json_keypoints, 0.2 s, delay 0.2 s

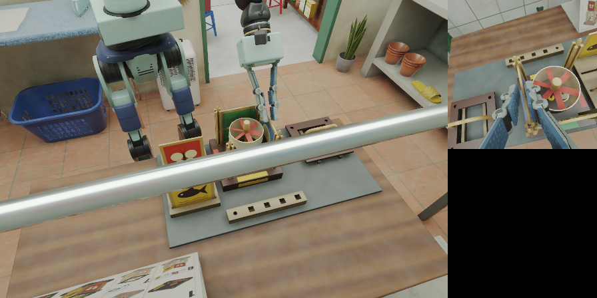R 582 215 980, 64 -11 -76, -17 -99 0, 14. Camera 978 -85 1434, -58 26 -77, 42 91 -1
{"arm": {"points": [505.5, 228.0, 1071.9, 584.9, 231.5, 980.4, 579.0, 198.0, 980.3]}}

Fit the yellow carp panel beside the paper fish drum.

{"arm": {"points": [500.4, 191.8, 1117.6, 577.1, 214.0, 1025.8, 578.3, 174.1, 1025.9]}}
